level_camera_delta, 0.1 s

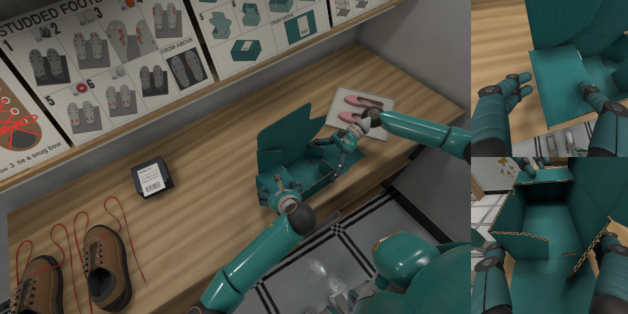R 220 786 461, -77 46 -45, -51 0 86, 126, tips 0 -76 145, 12 78 145, -12 76 145. L 55 732 340, -15 73 66, 97 -3 25, 74, tips 0 56 145, 12 -35 147, -12 -35 147. Base. Camera 1636, -8 84 54, 100 10 0

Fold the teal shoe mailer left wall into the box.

R499500499500500501494t500518506i500484506m500487505 L497527499490487499483t500488501i500500500m500500500 B500500500
